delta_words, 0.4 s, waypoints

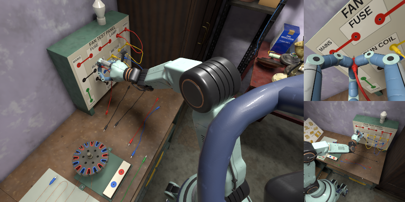R -217 506 615, -89 10 44, 25 92 31, 7, tips 0 -11 129, 11 3 131, -11 3 131. Base. Camera 852, 4 77 63, 100 -5 0

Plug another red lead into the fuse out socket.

R right 23 up 19 away 78 tipaway 6 cw 4 tipright 3 close 7t500502499i489496492m511497492 B500500500
